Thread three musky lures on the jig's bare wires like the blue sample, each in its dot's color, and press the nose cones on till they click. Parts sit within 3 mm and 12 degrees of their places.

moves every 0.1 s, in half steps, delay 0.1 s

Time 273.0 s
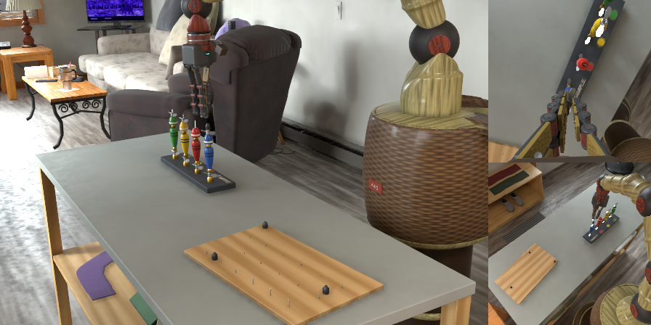C518 R467596678500600499561500579008e556472672

R478506554503514500500
R487512533503508500500
R496512516
R500506506
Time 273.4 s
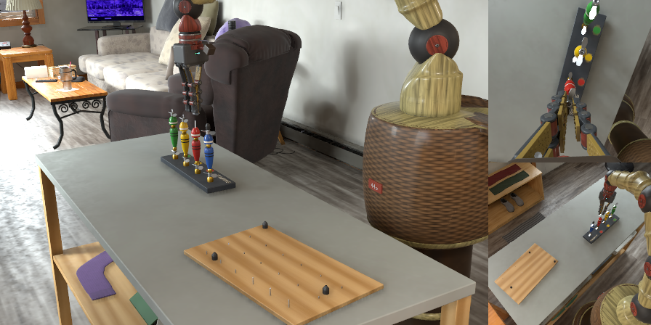C518 R461598690501600500570500571008e551477678

hold
hold
hold
hold
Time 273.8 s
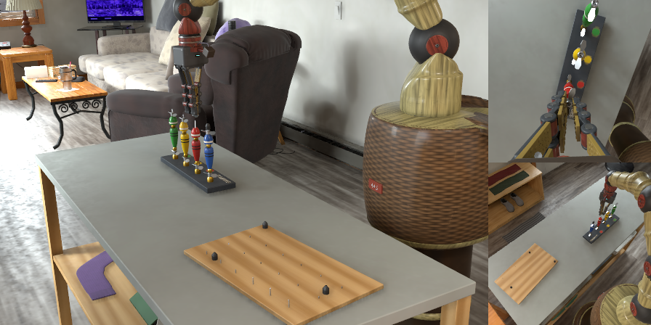C518 R461599691500600500570500571008e551477678

hold
R506496494
hold
hold
hold
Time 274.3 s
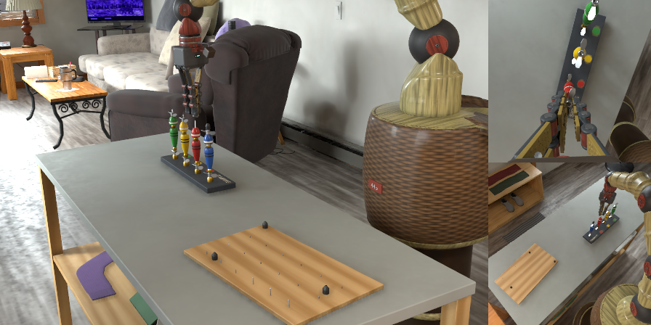C518 R461599691500600500570500571008e551477678

hold
R501498499
R503504497
R504508499
R504508499
R503506500
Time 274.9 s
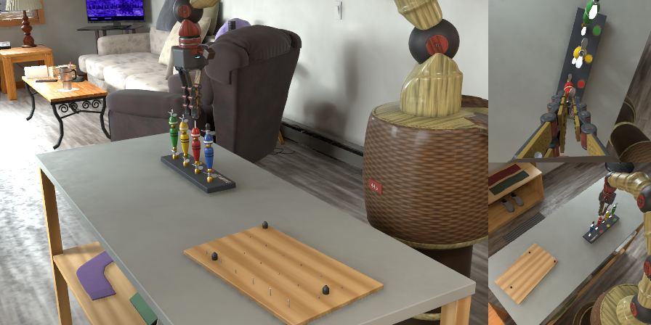C518 R461600690500600500570500571008e550478678

R503508500
R504508499
R504508499
R503504497
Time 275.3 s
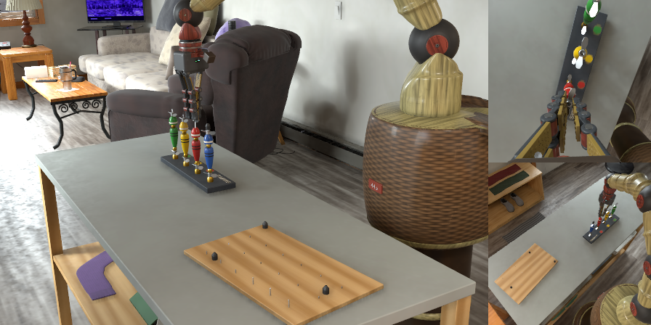C518 R461603691501600500570500571008e549479678

R501500499499498501500
hold
hold
R503504497
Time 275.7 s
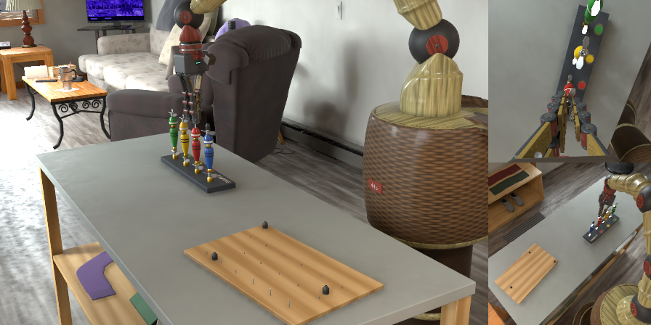C518 R461604691500600499569500572008e549479678

R504512499
R504516499
R501512499500500500512
hold
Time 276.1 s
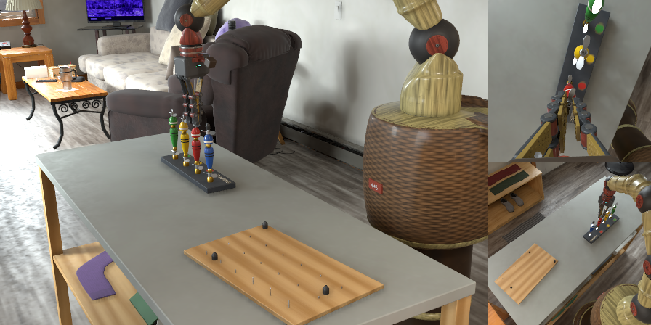C518 R461606691500600500569500572008e548480679

hold
R504496499
hold
hold
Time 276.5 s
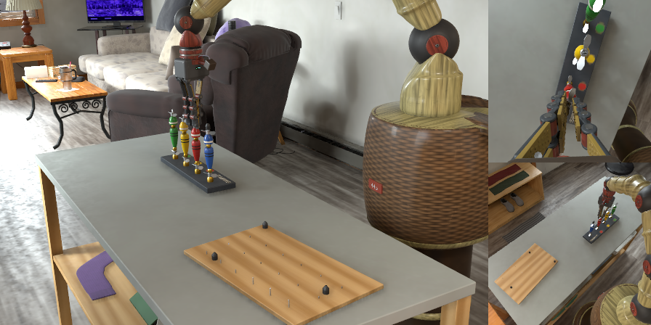C518 R461607691500600500569500572011e548481678

hold
hold
hold
hold
R503474497500502500503
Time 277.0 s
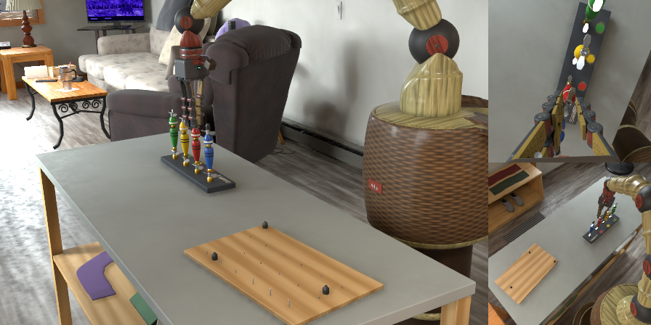C518 R461607691500600500569500572020e548481679

R504452493
R513440476
R527450453500502500500
R538468428
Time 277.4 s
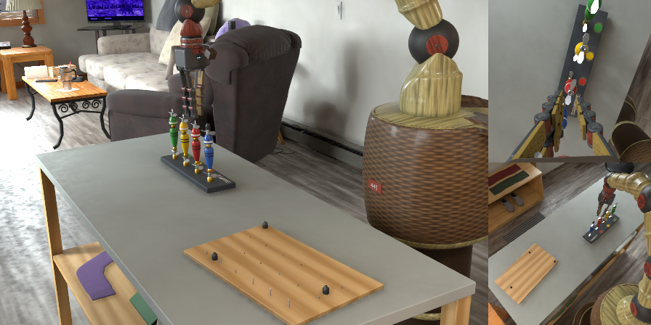C518 R463598687500600499570500571022e552477677

R546488411500504500500
R547504404500506500500
R547512404
R546518405499504499500
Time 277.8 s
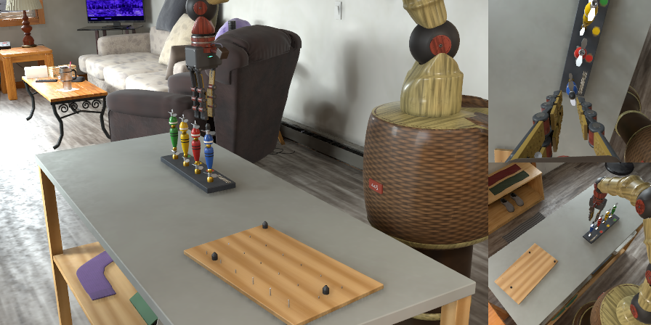C518 R472597668499600500573500569023e559470669

R546520405499504499500
R547524406499504499500
R547526406500504500500
R547526406500504500500
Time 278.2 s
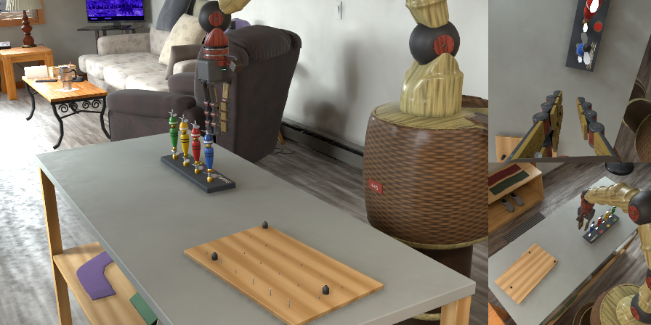C518 R481603648500600500574500567023e563469660

R546528408497504500500
R545530409497504500500
R545534412499504499500
R545538412499504499500
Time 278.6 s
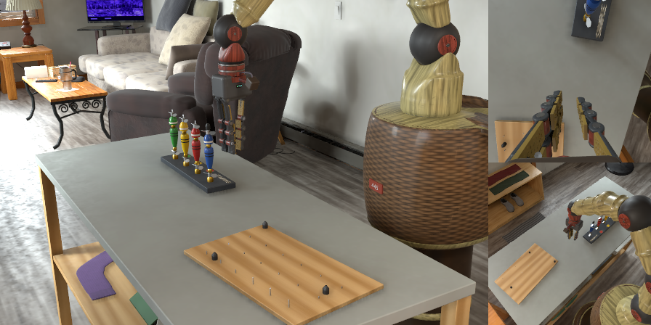C518 R491610627500600501576500564023e565470651

R545540412497504500500
R543542413497504500500
R542548418497504500500
R538554425499504501500
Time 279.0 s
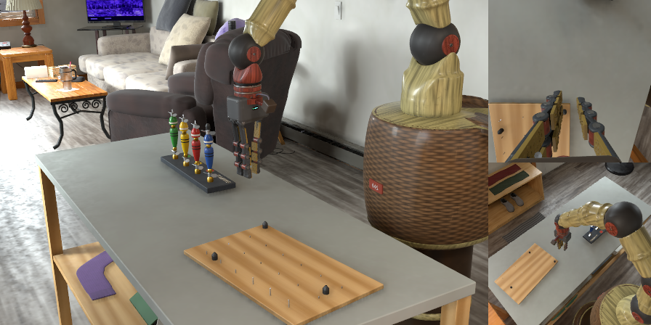C518 R500619608500600501578499562023e565473640

R534556435499504501500
R524554453
R515550470497502500500
R508538486
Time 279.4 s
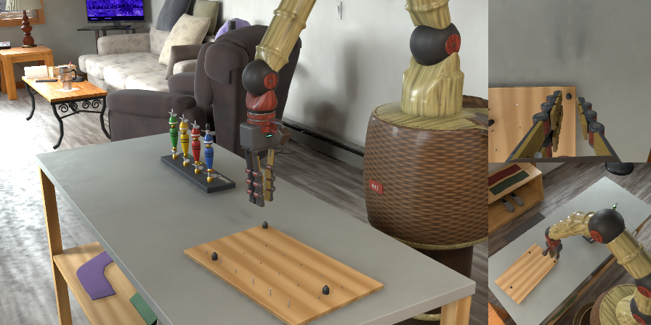C518 R507632595500600501580499560023e563480630

R504526496
R501510501
hold
hold
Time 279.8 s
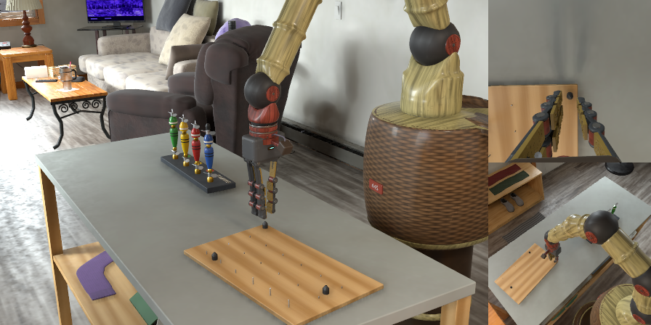C518 R507637593500600500580500560023e561484627

R501498504
hold
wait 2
R500498506
hold
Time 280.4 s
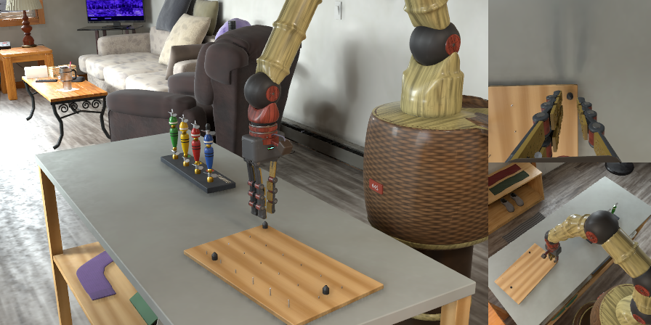C518 R507637593500600500580500560023e561485627

hold
hold
R503516503
R503534503
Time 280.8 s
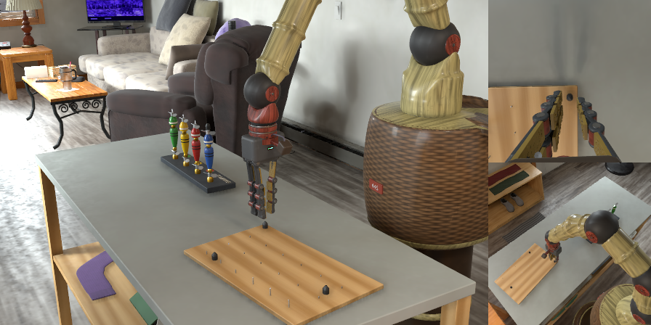C518 R507638594500600500580500560023e561485628

R504538504
R501526501
R501512501
R500500503
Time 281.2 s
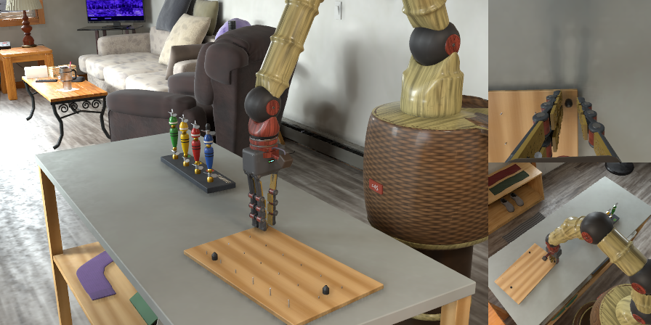C518 R507646594500600500580500560023e558489626

R500496503
R501496504500500500476
hold
hold
R501498501
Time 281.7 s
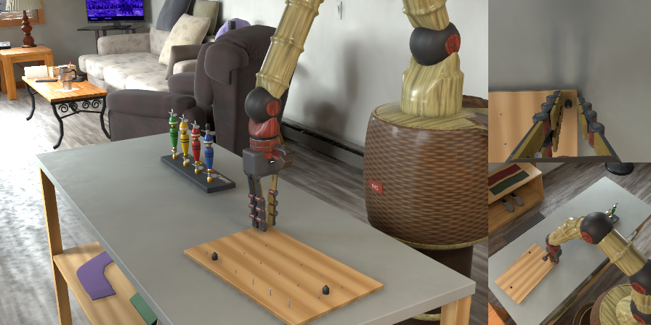C518 R507645594500600500580500560023e557490625

hold
hold
hold
hold
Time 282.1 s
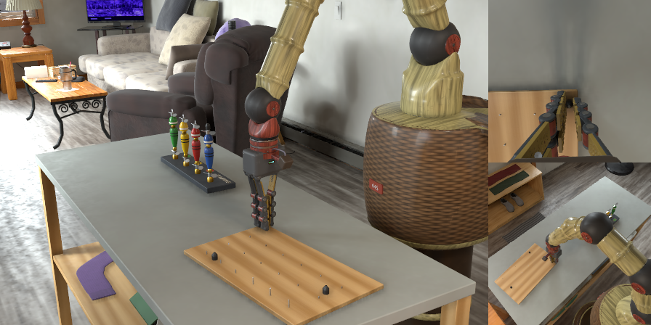C518 R507646594500600500580500560011e557490625

hold
hold
R500472503
R500446503
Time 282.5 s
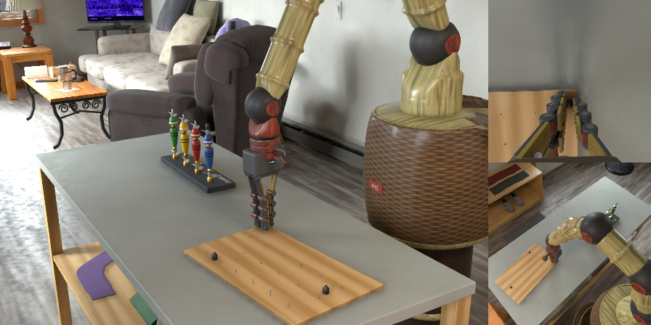C518 R507646594500600500580500560010e557490625

R496418510
R494406523
R485400538
R476406552
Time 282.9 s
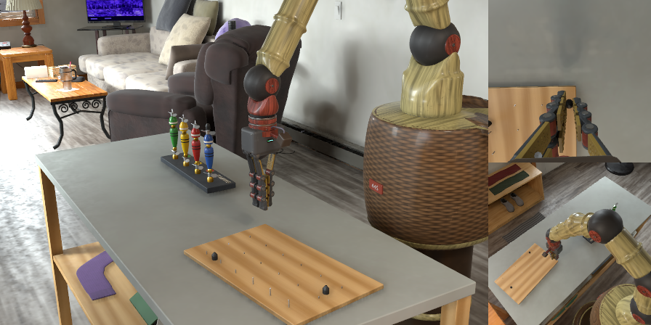C518 R506631596499600500580501560010e563480631

R468418567
R464428577
R460440587
R458448594
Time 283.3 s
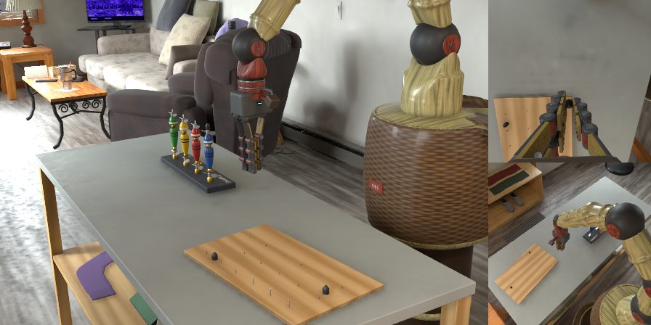C518 R500613609500600499580501560010e568471641

R457458595
R455462596
R455470599
R454474601
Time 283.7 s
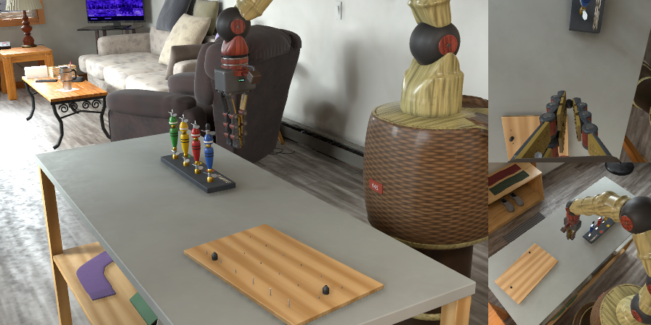C518 R491604629500600500580500560010e568467651

R454480601
R454482601
R454484601
R454484601
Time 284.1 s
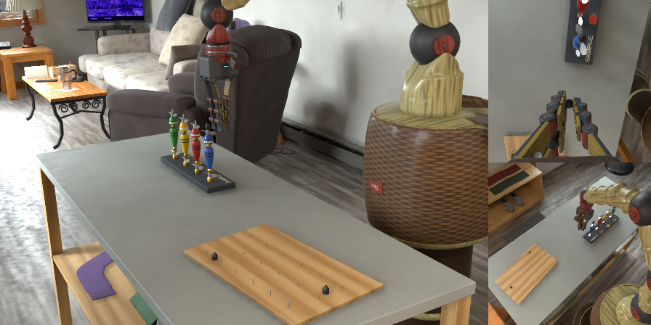C518 R480599650500600500580500560010e564468660

R455486599500500500500
R455488599
R455492596
R460496589
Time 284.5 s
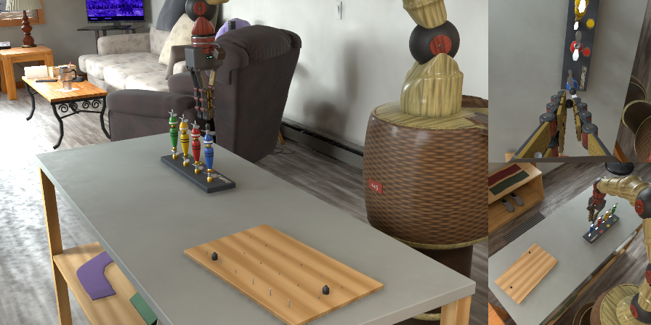C518 R470597672501600499580500560010e558471670

R467502577
R475506560
R486512537
R494514517
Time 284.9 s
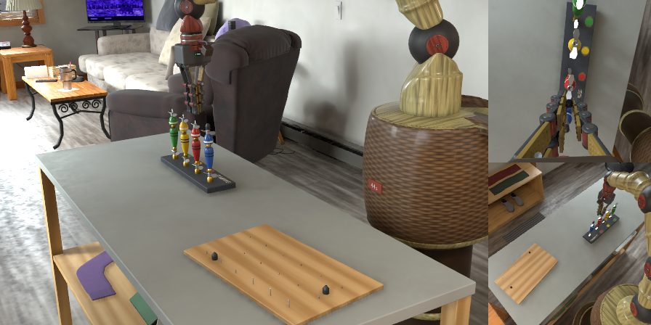C518 R462597689501600499580500560010e552476677

R499508504
hold
hold
hold
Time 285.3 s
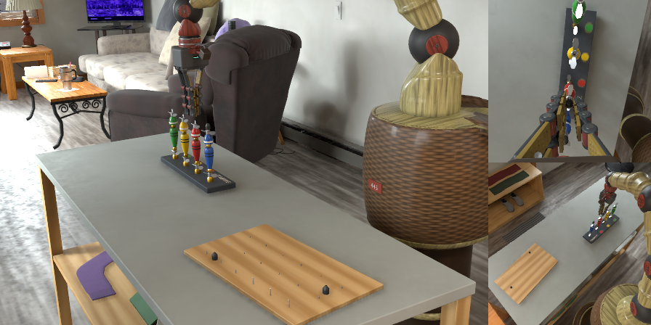C518 R461600691500600500580500560010e550478678

hold
hold
R504496496
hold
hold
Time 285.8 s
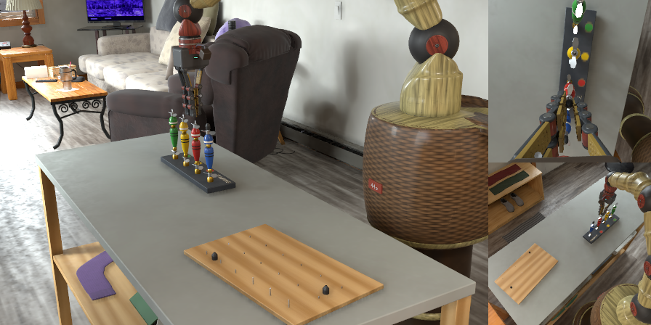C518 R461600691500600500580500560010e550478678

hold
hold
R504500499
R504504499
R504508499
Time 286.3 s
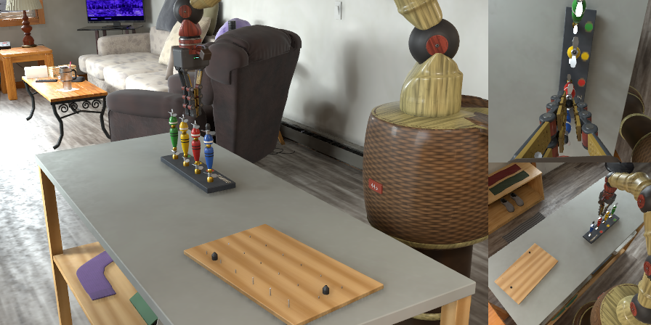C518 R461600691500600500580500560010e550478678

R503508497
R503508497
R503506500
R503506500
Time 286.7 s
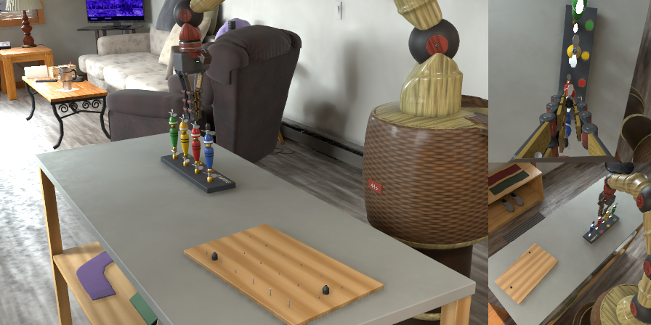C518 R461603691500600500580500560010e550479678

hold
hold
hold
hold
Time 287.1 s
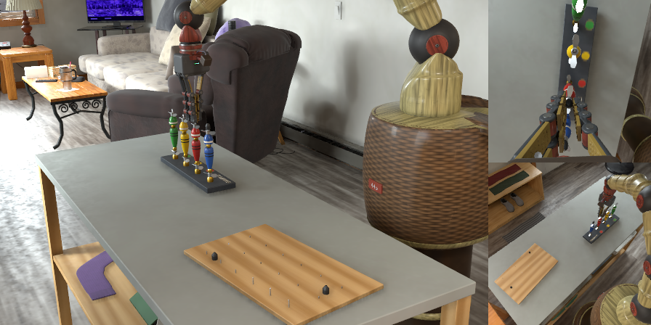C518 R461604691500600500580500560010e549479678

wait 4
R503502497
R503508497
R503512497
R503512497
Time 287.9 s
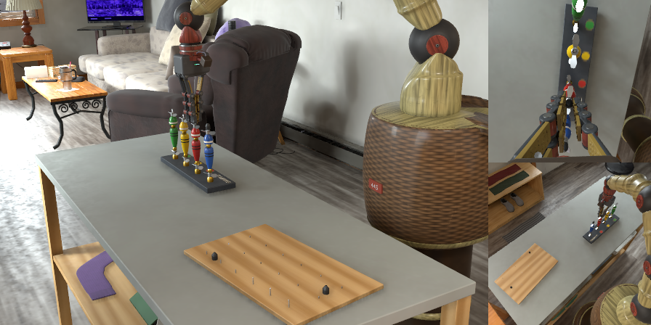C518 R461605691500600500580500560010e549480678

R503514497
R503516497500500500500
hold
hold
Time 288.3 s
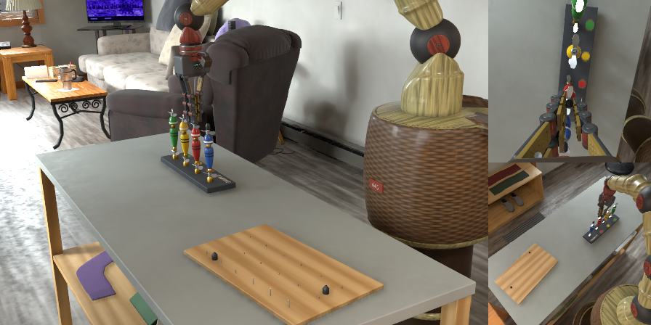C518 R461605691500600500580500560010e548480678

R503502497
R503492497
R503488497
R503486497
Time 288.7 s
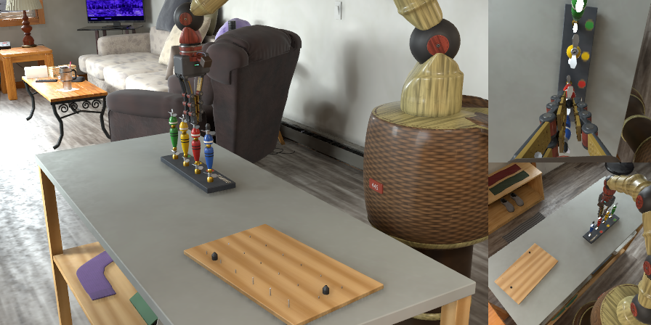C518 R461605691501600500580499560010e548480678

hold
hold
R503490497
R503494497499500501512
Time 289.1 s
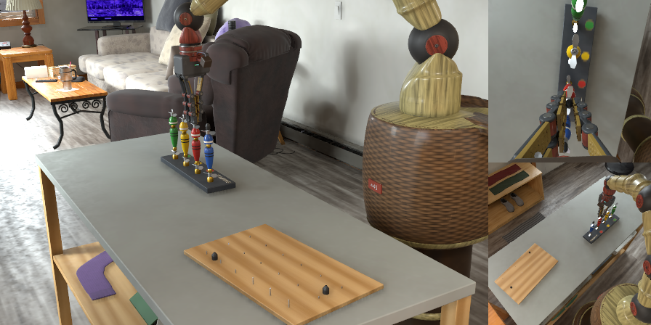C518 R461605691500600500580500560010e549479678

R503496497
hold
hold
hold
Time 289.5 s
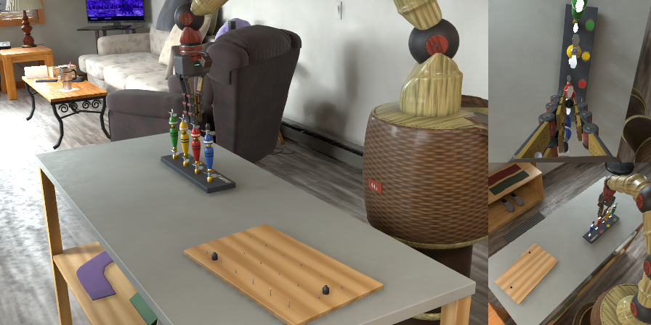C518 R461605691500600500580500560014e549479678

hold
hold
hold
hold
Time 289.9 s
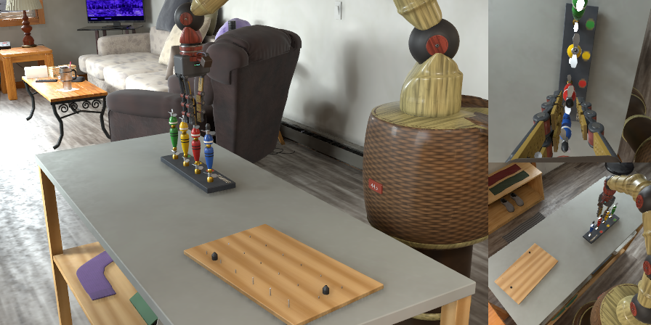C518 R461605691500600500580500560022e549480678

hold
R501474499
R503452494
R505446472
R512460445500502500500
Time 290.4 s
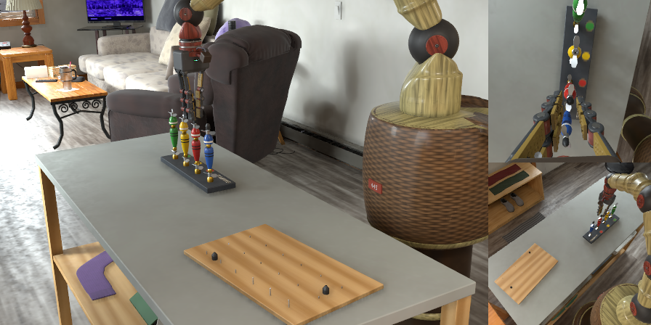C518 R461600690500600500580501560022e551477678

R514478418
R515496399501502499500
R516508392
R516514392500502500500
